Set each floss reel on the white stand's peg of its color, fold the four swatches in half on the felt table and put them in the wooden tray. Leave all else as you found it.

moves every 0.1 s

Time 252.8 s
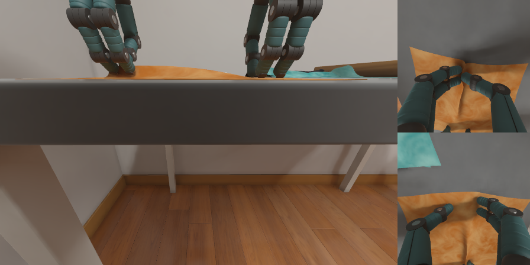C522 R522495305500600499501499400044t500471645i512533647m488532646e596435302 L472496305500600498499502600000t500504638i512488642m488489642e398435297 E500523

Rt500487502 Lt500495500i500507499m500507499
Rt500486501 Lt500498502i500505500m500504500
Ri500504500 Lt500501502i500503500m500502500
Rt500487501i500503500m500502500 Lt500503502i500501500m500501500
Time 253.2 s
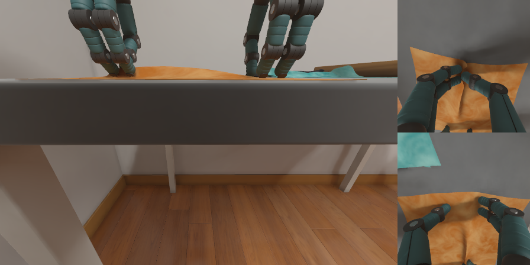C522 R522495305500600499501499400051t500467645i512534647m488534647e596435302 L472496305500600499499501600000t500504640i512488644m488489644e398434297 E500523

Ri500502500 Lt500504503i500500501m500500501
Rt500493501i500501500m500501500 Lt500504503i500499501m500499501
Lt500503502i500498501m500498501
Rt500495502i500500501m500500501 Lt500513502i500492501m500492501
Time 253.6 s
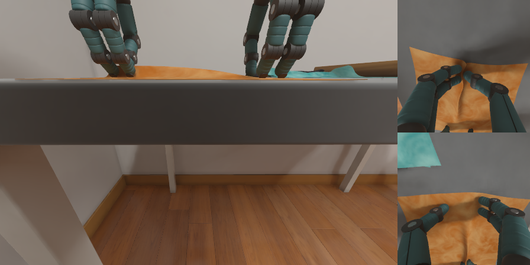C522 R522495305500600499501499400054t500463645i512535647m488534647e596435301 L472496305500600499499501600003t500509644i512488645m488488645e398435297 E500523

Rt500490501i500505500m500505500 Lt500513502
R501501501t500488501i500506500m500507500 Lt500498501i500503501m500503501
R501497501i500507500m500507500 Lt500496501i500504501m500503501
R500494501t500491500i500502500m500502500 L500497500m500504500
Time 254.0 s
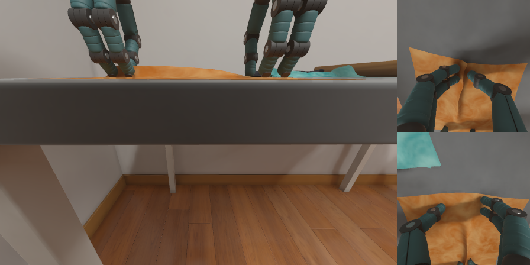C522 R522494305500600499501499400069t500454646i512540647m488540647e597434301 L472496305500600499499501600012t500515646i512486647m488486647e398434297 E500523

R500491500t500503500i500499500m500499500 L500492499500500500500t500494500i500505500m500505500
R500493500t500507500i500498500m500498500 L500488499t500494500i500506500m500505500
Rt500508500i500498500m500498500 L500487500t500494500i500506500m500505500
Rt500505499 L500487500t500494500i500506500m500505500
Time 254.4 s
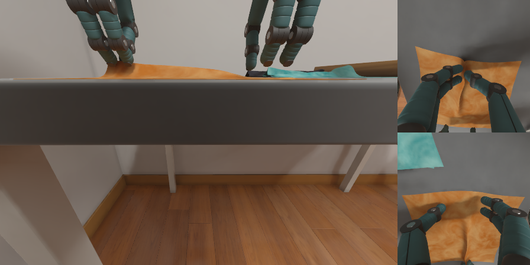C522 R522491305500600499501499400064t500458646i512539647m488539647e597433301 L472492305500600499499501600000t500508646i512491647m488491647e398433296 E500523

R500500500 L500487500501500500500t500494500i500506500m500505500
L500488500t500494500i500506500m500505500
L500488500i500506499m500506499
L500488500t500501499i500501499m500502499
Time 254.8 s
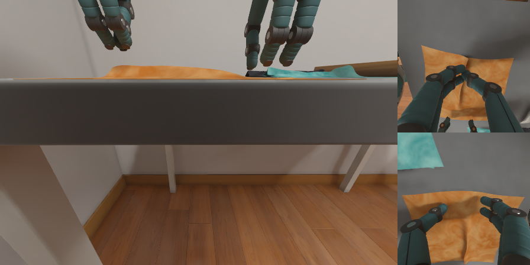C522 R522491305500600499501499400061t500461645i512539647m488538647e596433301 L472486305500600500499500600000t500504647i512495648m488495647e398431295 E500523

L500488500
L500491500
hold
Lt500498499i500502499m500502500
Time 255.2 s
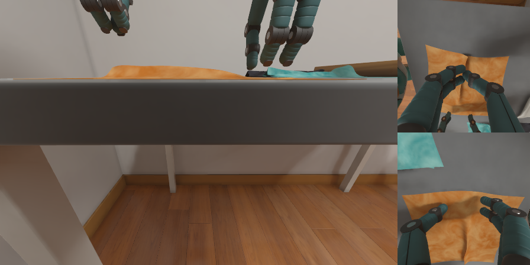C522 R522491305500600499501499400061t500461645i512539647m488538647e596433301 L472482305500600500499500600000t500506646i512495647m488495647e398429295 E500523

hold
Lm500502499
Lm500501499
hold
hold
Lt500498499
hold
hold
Lt500498499m500502499
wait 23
L500501501t500499499i500501499m500501500
R499500500 L501502502t500507500i500493500m500493501
R498500499 L502503503t500517500i500483500m500483500
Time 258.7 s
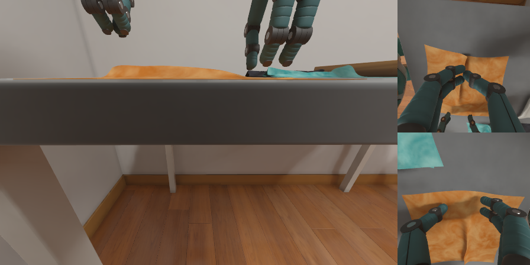C522 R522491305500600499501499400061t500461645i512539647m488538647e596433301 L472483305500600500499500600000t500509645i512493646m488493647e398429295 E500523

R498500499 L502504504t500520500i500479500m500479500
R497500499 L501505504t500515500
R497501499 L501507503
R496501499501500500500 L501509502
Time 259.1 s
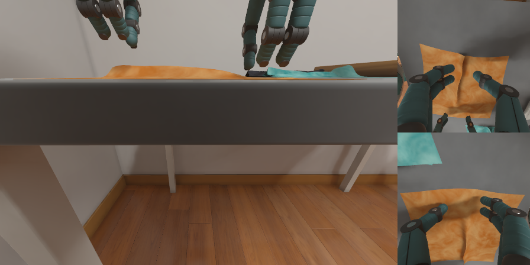C522 R521492305500600499501499400061t500461645i512539647m488538647e595433301 L473486307500600500499500600035t500527646i512475646m488475647e399431296 E500523

R496501498 L501510502
R496501498 L500510501
R497501499 L500510500
R497502499 L500509500
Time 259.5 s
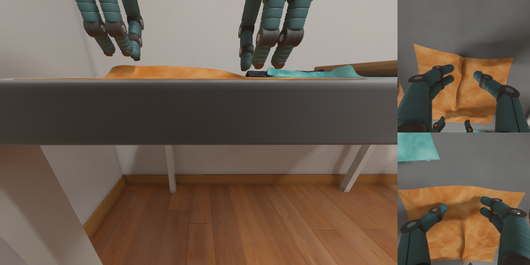C522 R519492304500600500501500400061t500461645i512539647m488538647e594433302 L473490307500600500499500600036t500527646i512474646m488474647e399433297 E500523

R497502499 L500509500e500500500
R498503499 L500509500
R499503500 L500509500501500500500
R499503500 L500508500
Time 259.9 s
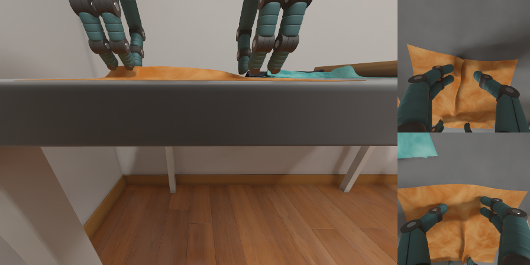C522 R518493304500600500501500400061t500461645i512539647m488538647e593434303 L473494307500600500499500600036t500527646i512474646m488474647e399433297 E500523

R500503500 L500506500
L500505500
R500501500 L500504500
hold
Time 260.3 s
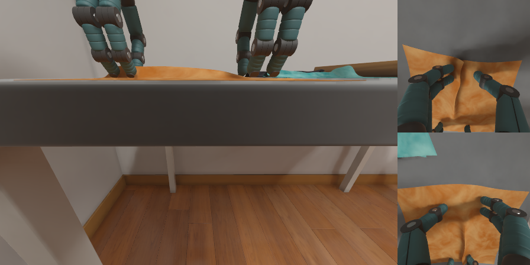C522 R518494304500600500501500400061t500461645i512539647m488538647e593434303 L473496307500600500499500600036t500527646i512474646m488474647e399435298 E500523

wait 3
R500501500 L500500500
R500502500 L500502500
R500503500 L500503500
R500503500 L500503500
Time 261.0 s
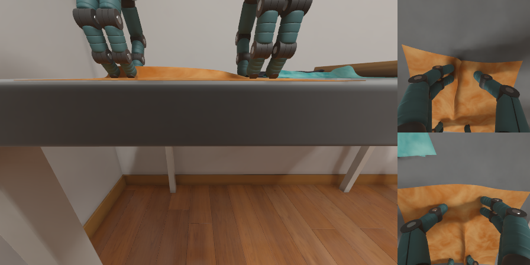C522 R518495304500600500501500400061t500461645i512538647m488538647e593434303 L473496307500600500499500600036t500527646i512474646m488474646e399435298 E500523

R500504500
hold
R500503500 L500503501
Li500499501
hold
hold
Rt500501501
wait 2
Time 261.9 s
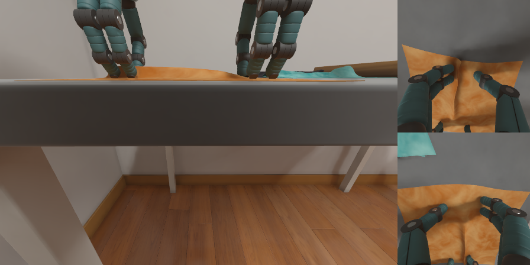C522 R518495304500600500501500400061t500461646i512538647m488538647e593434303 L473496307500600500499500600036t500527646i512474646m488474646e399435298 E500523

Rt500505500i500495500m500495500 Lt500495500i500504501m500504501
R500503500 Lm500504500
Lt500495500i500505500m500505500
Rt500505500i500495500m500495500 L500503501t500495500i500506500m500505500
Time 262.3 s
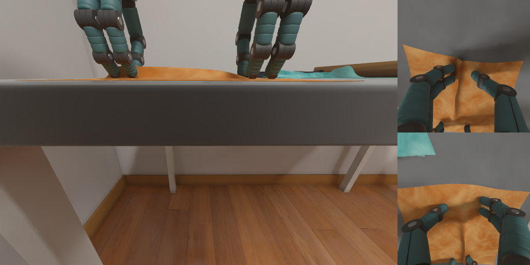C522 R518495304500600500501500400058t500462646i512536647m488536647e593434303 L473496307500600500499500600028t500522646i512476647m488478647e399435298 E500523

Rt500505500i500495500m500495500 Lt500495500i500501500m500505500
Rt500501500i500495500m500495500 Lt500495500m500505500
Ri500495500m500495500 Lt500495500m500505500
Ri500495500m500495500 L500502502t500495500m500506500
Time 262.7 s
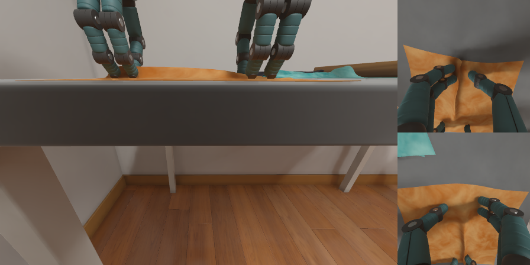C522 R518495304500600500501500400056t500461646i512534647m488534647e593434303 L473496307500600500499500600021t500516646i512476647m488480647e399435298 E500523

Ri500495500m500495500 Lt500495500m500501500
Rt500501500i500494500m500495500 L500503502t500495500
Rm500494500 Lt500495500
Ri500494500 Lt500495500
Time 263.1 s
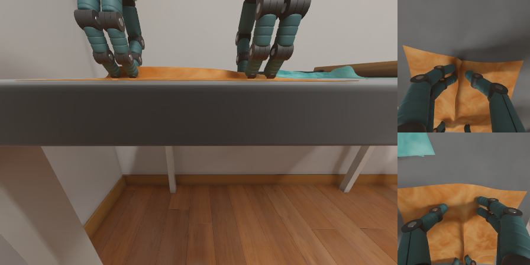C522 R518495303500600500501500400054t500461646i512532647m488532647e593434303 L473496307500600500499500600015t500510646i512476647m488479647e399435298 E500523

Rm500494500 Lt500495500
R500503502i500494499 Lt500495500
Ri500498499m500494499 Lt500494500
Rt500505499i500496499m500495499 Lt500495497i500504499m500505498
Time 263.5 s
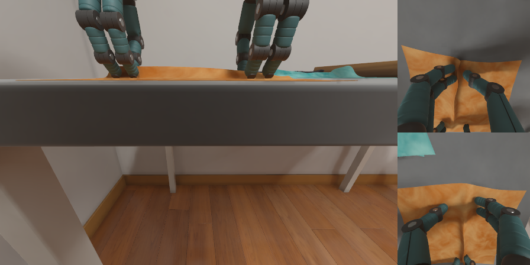C522 R518495304500600499501499400051t500462646i512528646m488531647e593434303 L473496307500600501499499600011t500506646i512476647m488480647e399435298 E500523

Rt500514497i500492498m500488497 L500503499t500487493i500511497m500512496
Rt500522495i500485496m500483495 Lt500481489i500517495m500516494
Rt500522494i500484495m500481495 Lt500483490i500516495m500514495
Rt500517495i500486496m500485496 Lt500487492m500512496
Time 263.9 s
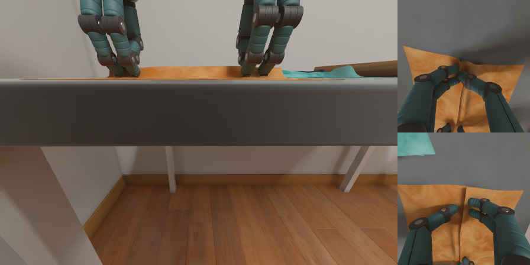C522 R518495304500600500501500400013t500484640i512513642m488513642e593435303 L473497307500600500499500600000t500498642i512485645m488487645e399435298 E500523

R500501500t500511497i500489498m500488498 L500501500
Rt500508499i500491499m500491499 L500502500
R500501500t500506499i500492499m500492499 Li500511496m500512495
Rt500507499i500492499m500492499 L500503501
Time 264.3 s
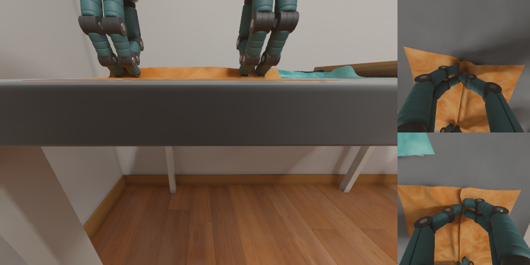C522 R518495304500600500501500400000t500489640i512507642m488506643e593435304 L473497307500600501499499600000t500498642i512485645m488487645e399435298 E500523

Rt500509497i500491498m500491497
Rm500491497
Rt500511496i500490497m500490496
R500501502 L500501501
R500499502501500500500i500489496m500490496 L500499501
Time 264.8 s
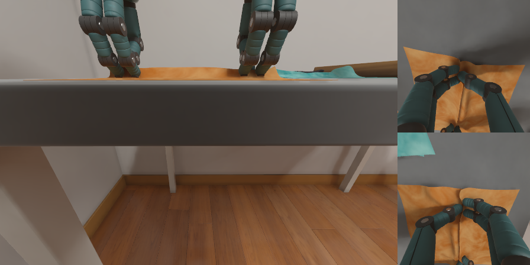C522 R518495304500600500501500400000t500489642i512506644m488505644e592435304 L473497307500600500499500600000t500498642i512485645m488487645e399435298 E500523

R501496502t500512495m500489496 L500496502501500500500
R501493502501500500500i500489496 L500492502t500487492
R500489503502500500500t500513494i500489495m500489495 L500488502502500500500
R500486503503500500500i500488495m500488495 L500486502502500500500
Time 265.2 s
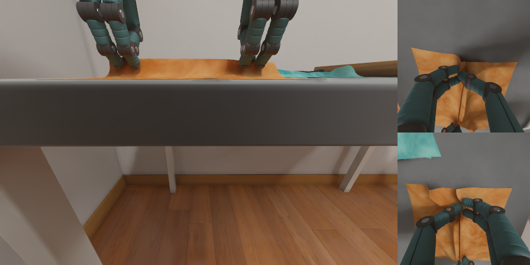C522 R518491305500600502501502400000t500489642i512505644m488504644e593433303 L473493308500600503499497600000t500498642i512485645m488487645e399434297 E500523

R500484503503500500500 L500484503503500500500
R500481505503500500500t500514494 L500482505503500500500
R500479507503500500500 L499479506503500500500
R500478508503500500500i500489495 L499478507503500500500
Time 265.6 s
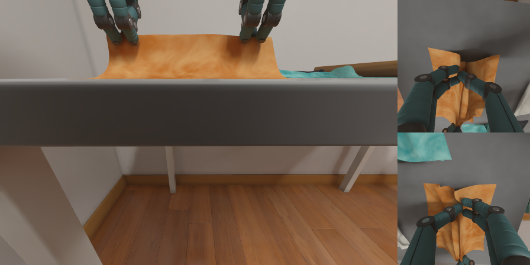C522 R518483307500600507501507400000t500489643i512504644m488504645e593430301 L473484310500600507499493600000t500498642i512485645m488487645e399431296 E500523

R500478510503500499500t500515493i500488495m500488494 L500478509503500501500
R499478513504500499500 L500478512504500501500
R499480515504500500500 L500479514504500500500
R500481517504500500500i500488494m500487494 L500481516504500500500
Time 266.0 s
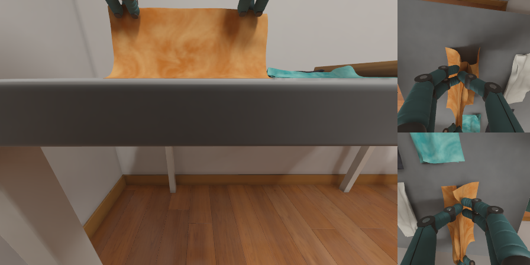C522 R518474312500599512501512401000t500489643i512503645m488504645e591426300 L473476315500599512499488599000t500498642i512485645m488487645e400427295 E500523

R500484519504500500500 L500483518504500500500e504493498
R500486520504500500500e497494498 L500485519504500500500e504493498
R500488521504500500500t500516492e497494498 L499487521503500500500
R499489523504500500500 L499488522504500500500
